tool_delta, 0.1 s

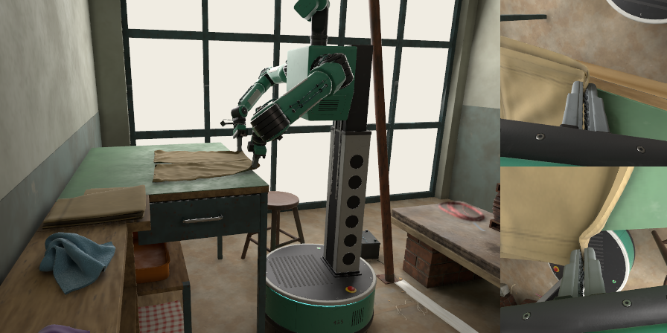R -54 396 1935, 1 89 -45, -26 44 86, 3. L 24 394 1597, -15 91 39, 18 42 -89, 4. Base. Camera 1225, 0 25 97, 100 -1 0

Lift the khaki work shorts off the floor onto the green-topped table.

R500500499500500500497 L500500499500500500496 B500500500
